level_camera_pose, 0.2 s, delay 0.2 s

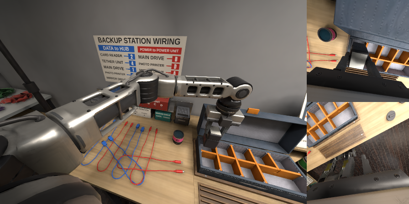R 450 236 -23, 0 100 0, 86 0 -52, 22. L 262 357 291, 0 100 0, 96 0 -27, 48. Base. Head 31 34. Camera 507, 0 57 82, 100 0 0
R613559244500600500586500448022 L566589323500600500596500473048 B500500500 E500500

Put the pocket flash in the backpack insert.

L565597323500600500596500473038 E499500
